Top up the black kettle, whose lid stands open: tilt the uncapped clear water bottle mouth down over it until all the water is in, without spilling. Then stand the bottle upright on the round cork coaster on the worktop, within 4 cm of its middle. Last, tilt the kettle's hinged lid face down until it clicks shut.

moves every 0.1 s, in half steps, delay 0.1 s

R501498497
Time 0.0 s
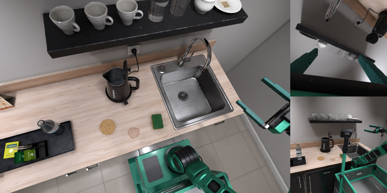C568 R623629313437507577429534439128e624639179

R497500499502500499500
R489502499503498495500e499488515
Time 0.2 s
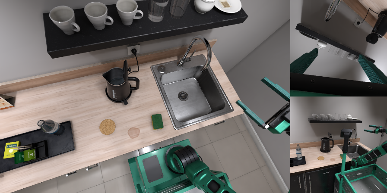C568 R623629314437507577429534439128e624639179

R474504504505496490500e502492512
R458508507508494485500e494486515
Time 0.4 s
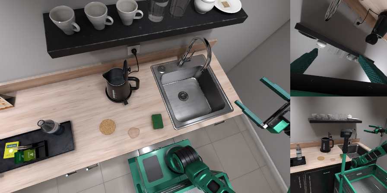C568 R622630314437508577430536439128e623639179

R439516512512492479500
R420520512517490474500
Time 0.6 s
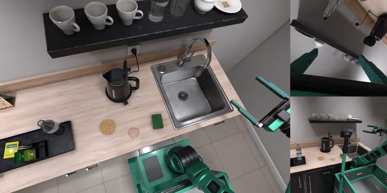C568 R617631315435509576434543438128e623639178

R402526515522486465500
R385532517525482460500
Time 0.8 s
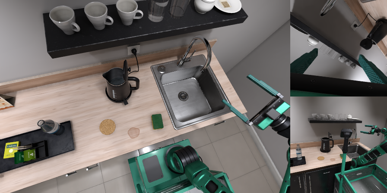C568 R607634317434511574441554439128e619637179

R375536516528480457500
R367538512529478455500
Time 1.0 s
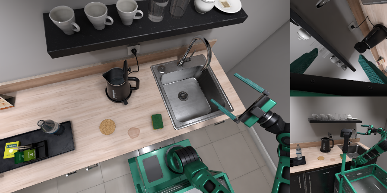C568 R595637319431515571455567441128e614634180

R369538505532478456500e444462540
R368540503532476456500
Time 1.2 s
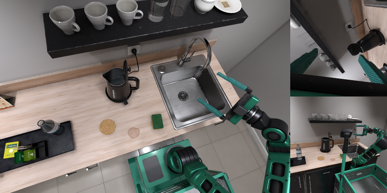C568 R581641321428519567471579446128e609632182

R365542498534474457500
R365542494534472457500
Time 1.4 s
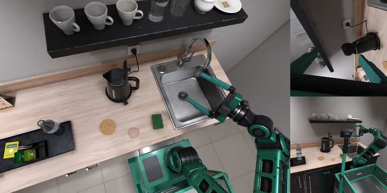C568 R567646322426523563489588455128e603630183

R366542489535472459500
R369542486536472461500
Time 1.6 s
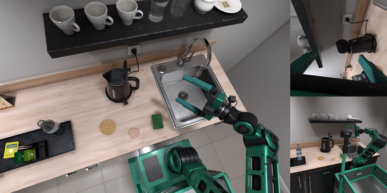C568 R553651321424527559507594466128e600629183

R370542482536470463500
R369542478536468463500
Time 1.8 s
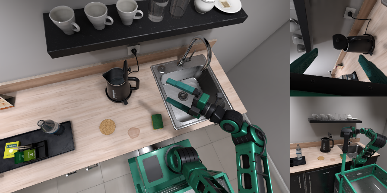C568 R539656320422531555523595480128e598628184

R368544476538466462500
R371544473537464467496
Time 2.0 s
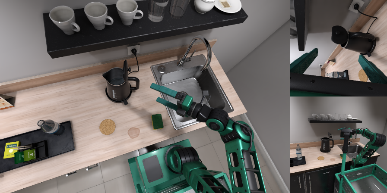C568 R525660318420535550538592496128e596627185

R372544468538464469500e479462570
R369544467540462468491e474462574
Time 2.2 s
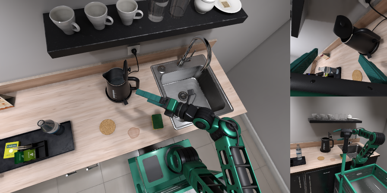C568 R512666316419539544548586513128e596625188

R374544463541462470500
R372546462541460472493
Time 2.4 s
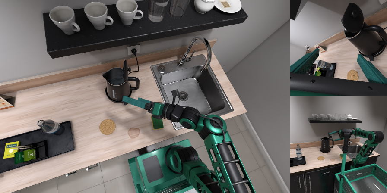C568 R499671313418542539555577532119e594623192

R372546458542458474500
R370546456542456474494
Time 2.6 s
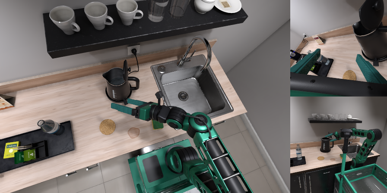C568 R485676309418546534557565551113e592621197

R374544455542454476500
R376544455543452477493
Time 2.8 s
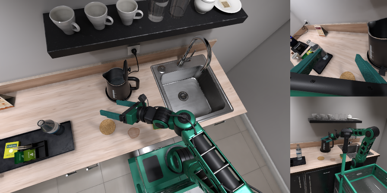C568 R472681305417549528553551568107e590618205

R373548453544452479500
R374546451542452482494
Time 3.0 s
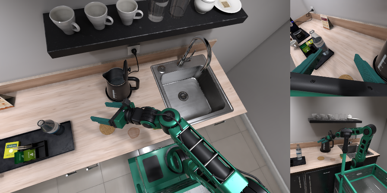C568 R460687301418553521543535583100e588615215

R376546450537456484500
R381546453530462488500
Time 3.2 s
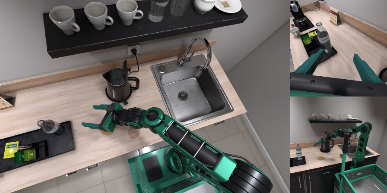C568 R447692296418555515530519593094e584612227

R389544456524468490500
R403536462519474494500
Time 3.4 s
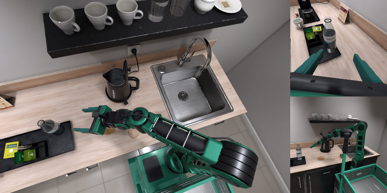C568 R434697292419558510518509598094e579611241

R417530466513480496500
R439522474506490498500
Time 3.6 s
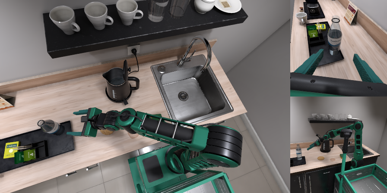C568 R425701288420559506509502600094e572612253

R456514483502496499500
R473508488
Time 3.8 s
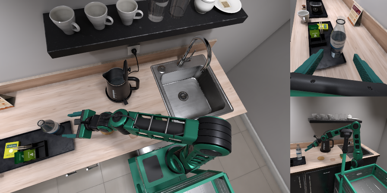C568 R419704286420560505506500600094e567614260

R485504494
R494500496
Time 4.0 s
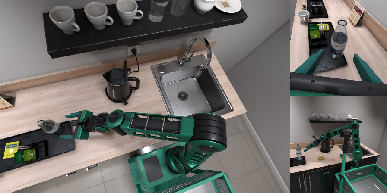C568 R417705285420560505506500600094e565615263

hold
hold
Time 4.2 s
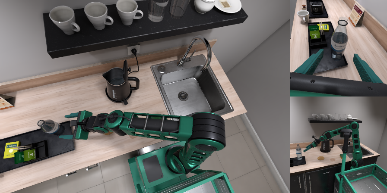C568 R416705285420560505506500600094e564615263

hold
hold
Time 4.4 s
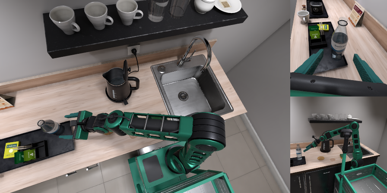C568 R416705285420560505506500600094e564615263

hold
R503496495
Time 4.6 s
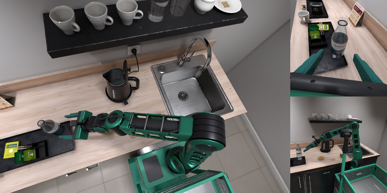C568 R416705285420560505506500600094e564615263

hold
hold
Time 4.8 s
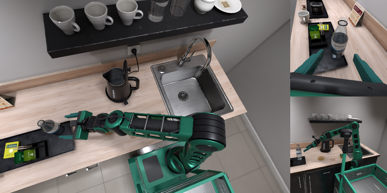C568 R416705285420560505506500600094e564615263

hold
R499498498500500500494
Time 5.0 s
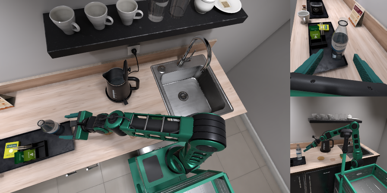C568 R416705285420560505506500600094e564615263

R493502498
R487508498
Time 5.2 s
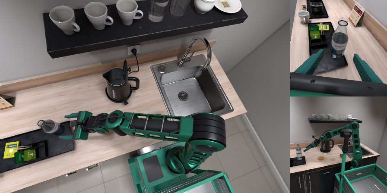C568 R416705285420560505506500600094e564615263

R472520499
R460528500e446530572
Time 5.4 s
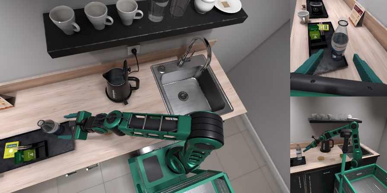C568 R414706285420560505506500600087e563615264

R446538503502500499494
R440542503
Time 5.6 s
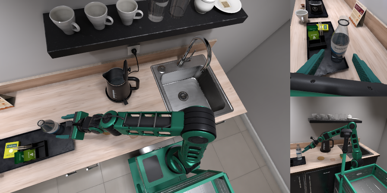C568 R409709285420560505506500600081e559617269

R435546500500500500494
R439544501
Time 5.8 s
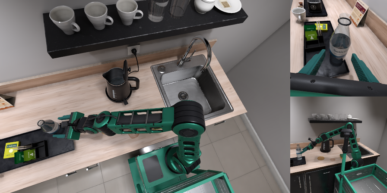C568 R403714286420560505506500600075e552621275

R448538500501500502495
R456532502
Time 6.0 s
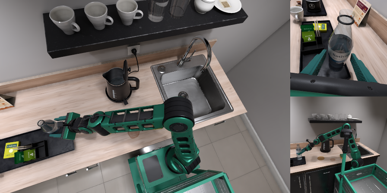C568 R396719286420560505506500600070e545625280

R465524501
R475518500
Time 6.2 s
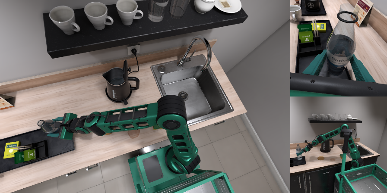C568 R392722287420560505506500600071e540628282

R485510499
R491504499
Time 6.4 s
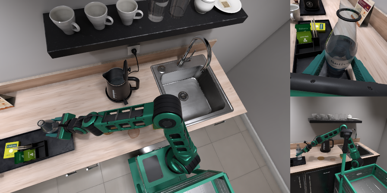C568 R390724287420560505506500600071e537630284

hold
hold
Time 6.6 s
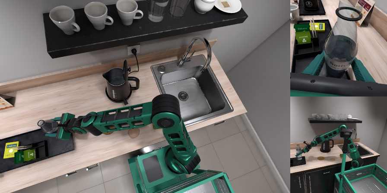C568 R389725287420560505506500600071e536631284

R501498497500500500494
hold
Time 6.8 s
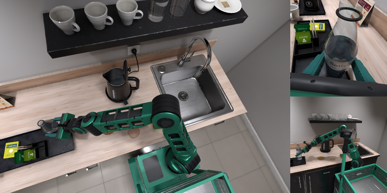C568 R389725287420560505506500600071e536631284

hold
hold
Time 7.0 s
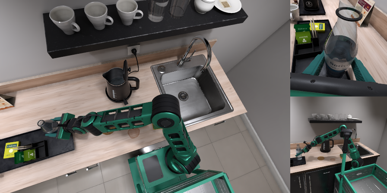C568 R389725287420560505506500600071e536631284

hold
hold
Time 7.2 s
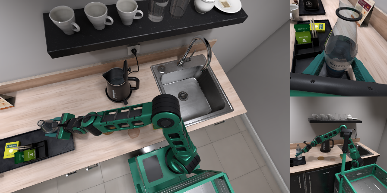C568 R389725287420560505506500600071e536631284

hold
hold
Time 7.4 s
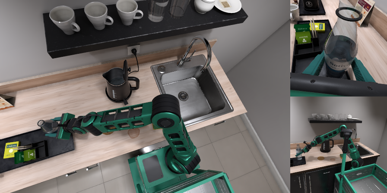C568 R389725287420560505506500600071e536631284

R501498497502500499494
hold
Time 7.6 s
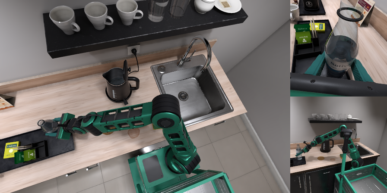C568 R389725287420560505506500600064e536631284

R501498497500500500494
R501492497
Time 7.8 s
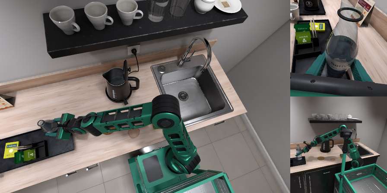C568 R389725287420560505506499600062e536631284

R501482497500500500494
R499468496
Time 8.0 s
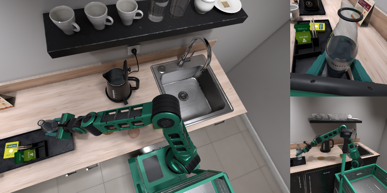C568 R389724287420560505506500600061e536631284

R501456496500500500504
R501452497
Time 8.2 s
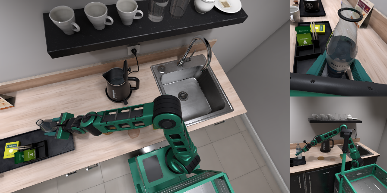C568 R389721287420560505506500600060e537630283

R502450499
R501462497
